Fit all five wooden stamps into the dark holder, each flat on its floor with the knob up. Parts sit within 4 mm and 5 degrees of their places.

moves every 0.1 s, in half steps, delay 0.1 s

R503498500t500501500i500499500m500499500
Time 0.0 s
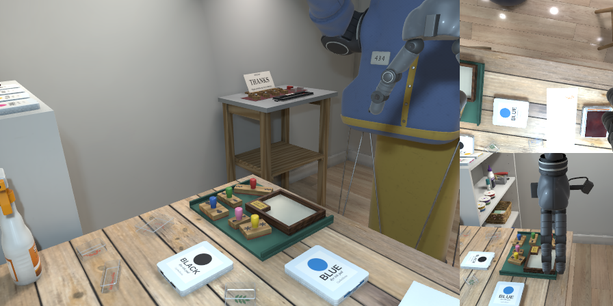C520 R582534391500600500568500426152t500408677i515590678m485590678e533425487

R499500504500498500500t500509500i500491500m500491500
R490504510500496500500t500512500i500488500m500488500
R475508517500494500500t500511499i500489499m500489499
R459514527500490500500t500508499i500490499m500490499
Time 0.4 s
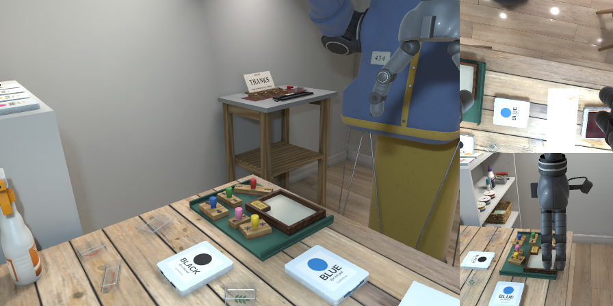C520 R581535392500600501569500428139t500418677i515580679m485580679e532425488

R443522539500484500500t500506500i500489500m500489500
R429528548500480500500t500506500i500488500m500488500e445504545
R422534552500478500500t500506500i500488500m500488500e443506550
R419540555500476500500t500507500i500488500m500488500e441512552
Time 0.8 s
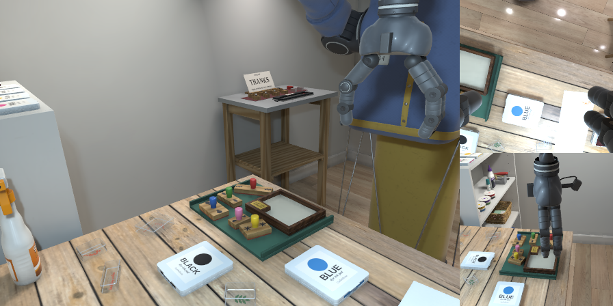C520 R564542403500600500579500439114t500428677i515564678m485564678e518426499

R419548555501476501500t500508500i500488500m500488500
R419554552500476500500t500509500i500488500m500488500
R419560552500478500500t500509500i500488500m500488500
R417562556500478503500t500509500i500488500m500488500e447526546
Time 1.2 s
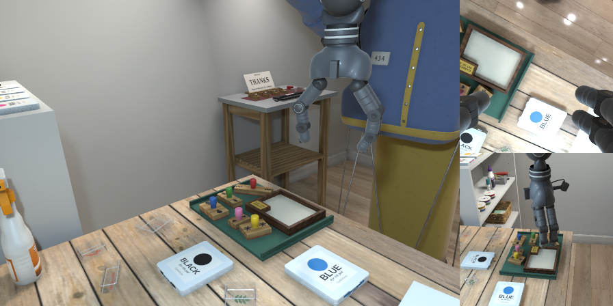C520 R545555415501600500589500455089t500438677i515550678m485550678e505432511

R419562555500476503500t500509500i500488500m500488500e453522546
R420562553500476500500t500510500i500488500m500488500e454528544
R419562552500478500500t500510500i500488500m500488500e454530547
R419560555501478501500t500512500i500488500m500488500e457530547
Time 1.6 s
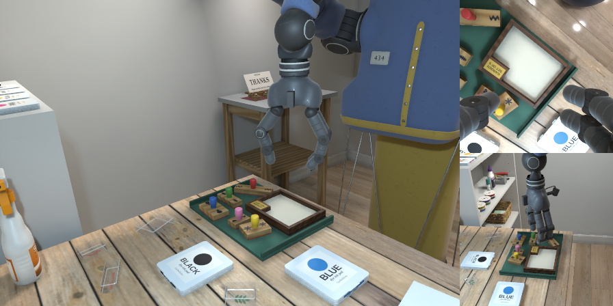C520 R527569427501600500596499472063t500450677i515536678m485536678e494437522

R419554555500476503500t500512500i500488500m500488500e460528547
R417548554499476501500t500512500i500489500m500489500e463526550
R420540553500478500500t500512500i500495500m500495500e460530553
R420534553501478501500t500512500i500496500m500496500e451550559
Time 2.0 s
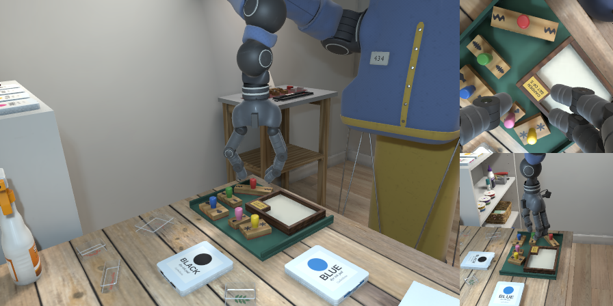C520 R510580437501600500599499488039t500463677i515524678m485524678e488441530

R429528548500480503500t500513500e456550554
R440524539499484501500t500503499i500495499m500495499e460552550
R458514529501488501500t500511496i500489497m500489497e468544539
R475508517501492501500t500504499i500498499m500498499
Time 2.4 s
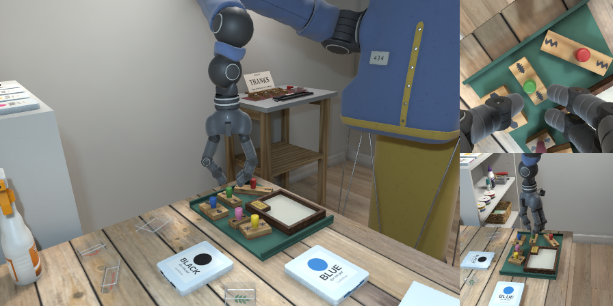C520 R494586448501600500600499503020t500475676i515518677m485518677e477453545

R490502507t500512497i500494498m500494498
Rt500498502i500506502m500506502
R503498500t500497502
hold
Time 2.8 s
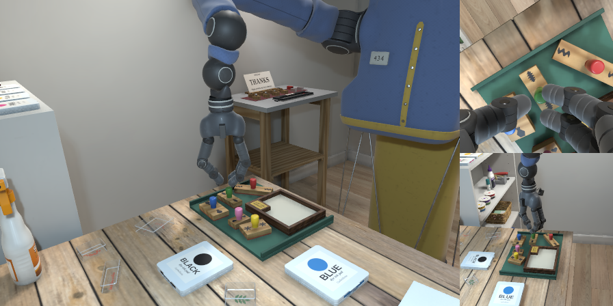C520 R492587449500600500600500504014t500481675i515517677m485517677e476454546

hold
R503496500
hold
R506494500
R506494500
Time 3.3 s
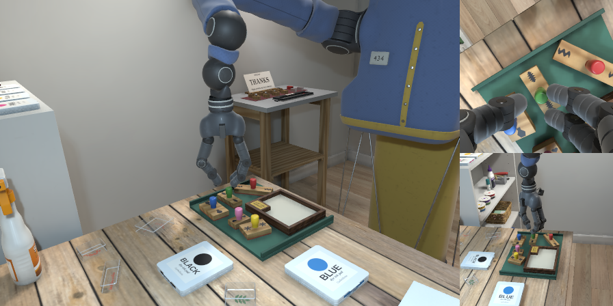C520 R492587449500600501600500504020t500478677i515521678m485521678e476453546

R504494499
hold
hold
R503510500
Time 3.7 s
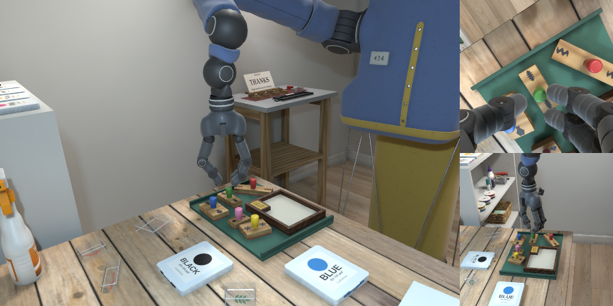C520 R493586449500600501600500504020t500478677i515521678m485521678e476453546

R504524499500498500500
R504530499
R504528499t500504500i500495500m500495500
R503520500t500505500
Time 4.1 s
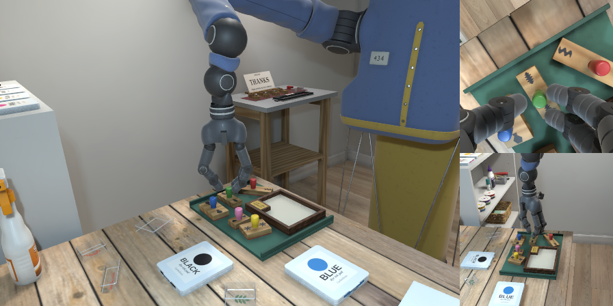C520 R493593448500600501600500505019t500478677i515520678m485520678e475457544

R503510500t500505500i500494500m500494500
R503502500t500505500i500494500m500494500
Rt500505500i500494500m500494500
Rt500499500i500499500m500494500
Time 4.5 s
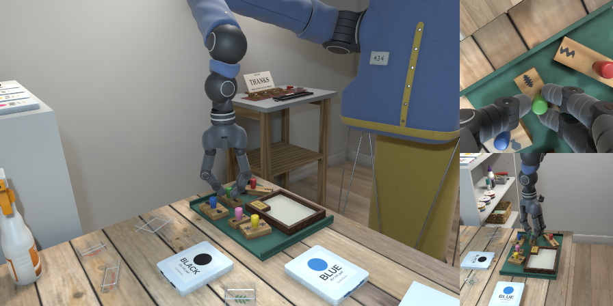C520 R493595448500600501600500505007t500484677i515514679m485513679e475458544

Rt500502499i500498499m500498499
Rt500505498i500496498m500497498
Rt500505498m500499498
R503494500m500499499
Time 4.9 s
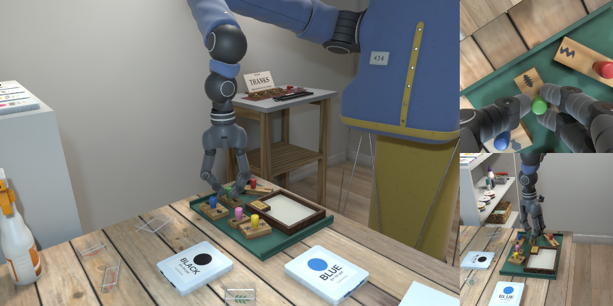C520 R493595448500600501600500505005t500484677i515513678m485512678e475458544

R503482500500502500500m500498499
R507468498500508500500e504484504
R518460498500522500500
R530462495500538500500
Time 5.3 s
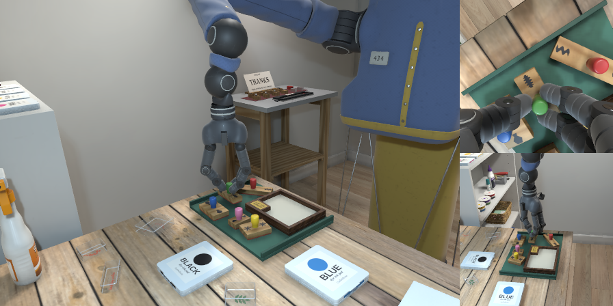C520 R495589448500600500600500497005t500485676i515513678m485512678e476455545

R537478494500554500500t500504499m500497499
R544492492501564499500e497516489
R547500492501566499500t500505498i500495498m500496499e498518484
R547498492501566499500e497520486
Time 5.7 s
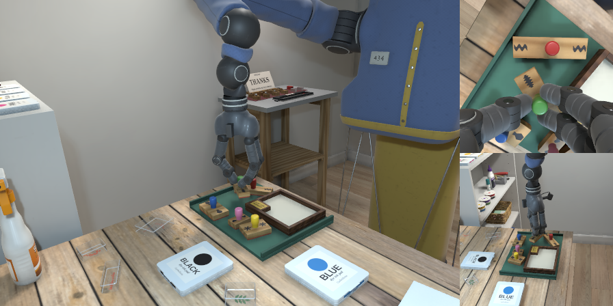C520 R502587447501600500591499459005t500485676i515513678m485512678e476456544

R547496492500566497500e496522487
R547496492500566497500e497524483
R547498492503568497500e496524485
R547500492503568497500e497522483
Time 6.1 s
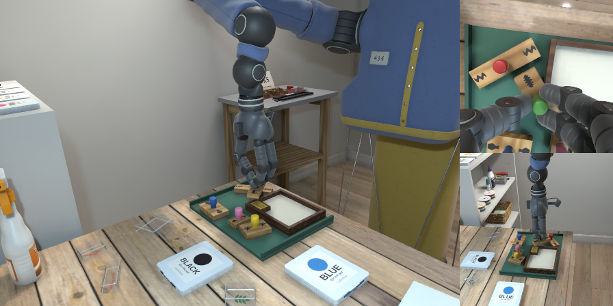C520 R512587445502600500559499419005t500485676i515513678m485512678e475460541

R545500491501564499500e497522483
R542502494501558499500e498522484
R532502495501544499500e497516492
R520502497501528499500
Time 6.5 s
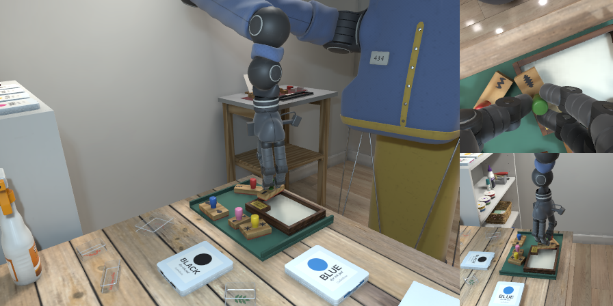C520 R521587444503600500514500401005t500485676i515513678m485512678e475464536

R510500498501514499500
Rt500504499i500496499m500497499
R503498500t500503499i500497499m500498499
hold
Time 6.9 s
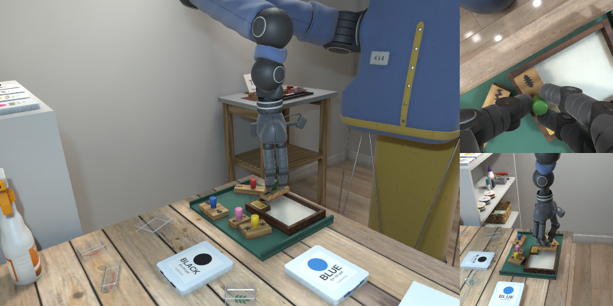C520 R522588443504600501507500400005t500485676i515513678m485512678e475465535

hold
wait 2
R501498501
hold
hold
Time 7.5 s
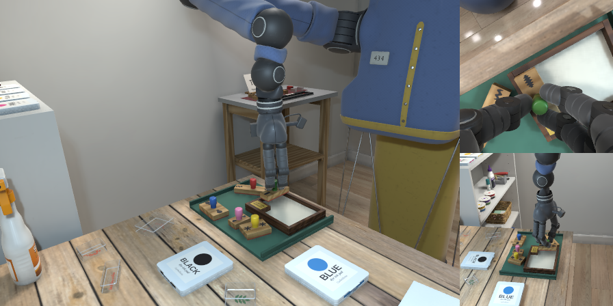C520 R522588444504600501508500400005t500485676i515513678m485512678e475465535

hold
R501504499
R500508500500500497500
R499506499
R499502499
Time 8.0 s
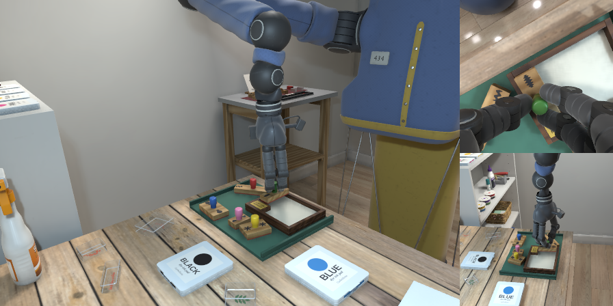C520 R522590443506600501508500400005t500485676i515513678m485512678e475467536

R503502500499500504500
R504504501497500506500
R504506504496502504500
R503506506496502504500
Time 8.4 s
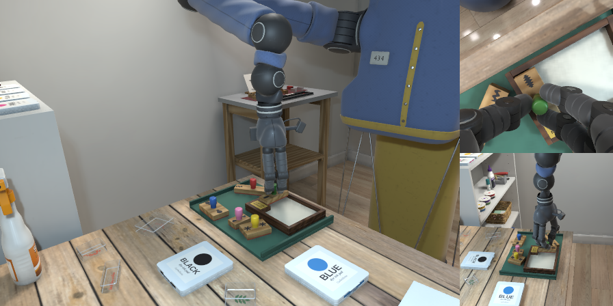C520 R522591444503600499507499400005t500485676i515513678m485512678e474467536

R501506504
R503506500
R503504500
hold
